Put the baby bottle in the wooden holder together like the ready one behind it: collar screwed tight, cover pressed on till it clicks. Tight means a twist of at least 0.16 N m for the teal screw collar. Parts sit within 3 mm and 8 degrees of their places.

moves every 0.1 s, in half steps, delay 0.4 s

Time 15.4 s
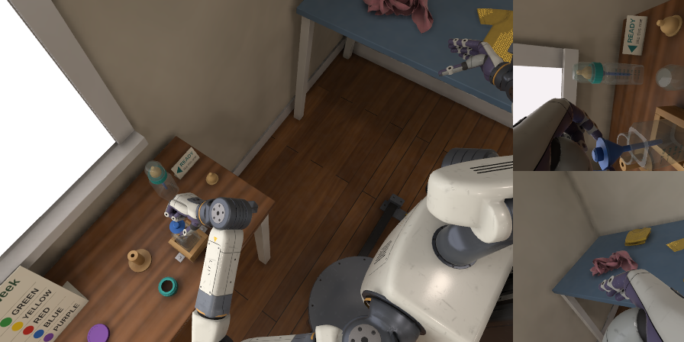C564 R622699432421548538543500590096t515488623i521606624m504606625r487607622l472604602e677742347 L438727324444576466552500414023t515480624i515428625m506457569r490459562l479460556e464720245

hold
L500502500
hold
hold
Lt500498500i500502500
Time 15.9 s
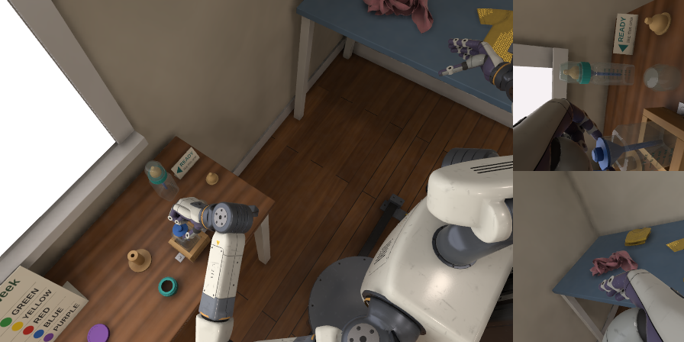C564 R623699432421548538543499590096t515488623i521606624m504606625r487607622l472604602e677742347 L438733324444576466551500414023t515480624i515428625m506457569r490459562l479460556e466724243

Lt501500500i501500500
Lt500502500i500498500
Lt500504500i500496500
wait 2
Li500498500m500500502r500500502l500500502
Lt501500500i500499500m500500504
L500488500500502502500t501504500i500495500m500500504r500501503
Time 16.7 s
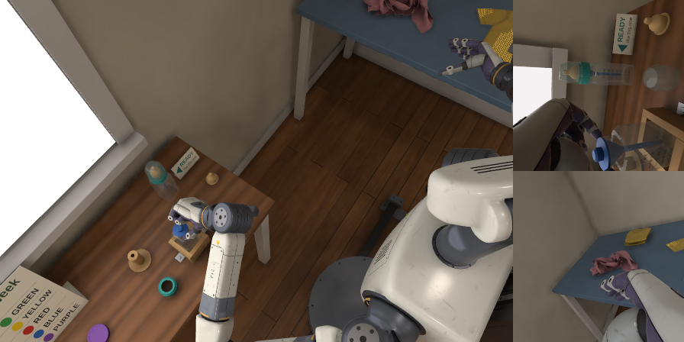C564 R622699432421548538543500590096t515488623i521606624m504606625r487607622l472604602e677742347 L438733324444576466551500414026t515482624i515426625m506457569r490459562l479460556e466724243

L500466500500504500500m500500503r500500502l500500501
L506448512500512498500t500499500i500501500r500500502l500501501
L517444533502522498500t500498500i500503500
L528468555502530496500l500501501
L535510573500534496500
L537542581500534496500l500500501
